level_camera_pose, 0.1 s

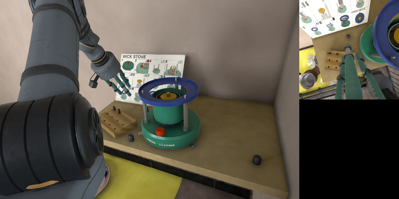R -148 335 754, 26 86 44, 96 -26 -6, 44. Base. Camera 523, -5 46 88, 99 11 0
R463584438526586544596474494044 B500500500

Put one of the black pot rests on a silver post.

R465593448528580552595470494044
